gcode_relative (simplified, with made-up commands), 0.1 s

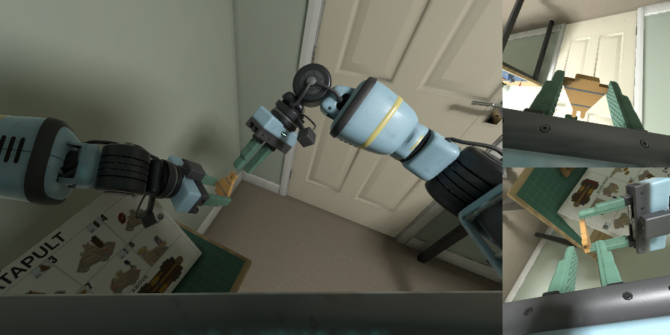R 427 11 288, -34 63 -69, -33 61 72, 25. L 399 73 233, 36 -59 -72, 86 51 0, 55. Base. Camera 90 -1 642, 68 0 -73, -1 -100 0

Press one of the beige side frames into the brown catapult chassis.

T2 G91 G1 X-1.4 Y-0.8 Z-0.7 A-0.2 B-0.3 C-0.3 S44.9
